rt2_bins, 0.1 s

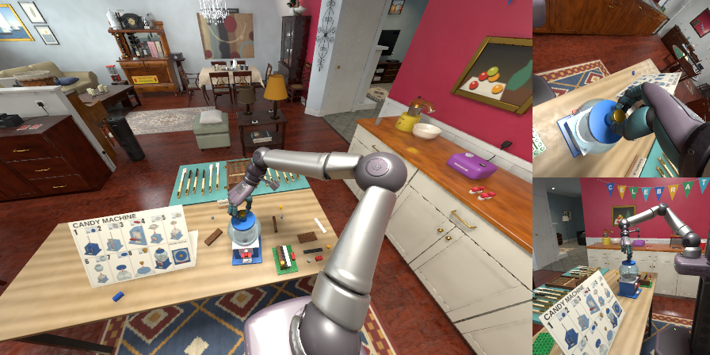R 466 143 286, 0 1 -100, -43 90 1, 24, tips 16 27 125, 24 67 126, 6 66 126, -10 40 66, -22 39 59. Base. Camera 26 136 853, 73 -15 -66, -20 -98 0

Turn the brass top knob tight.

0 128 128 128 128 128 128 232 129 139 125 127 124 127 128 123 126 128 128 127 129 128 127 128 128 128
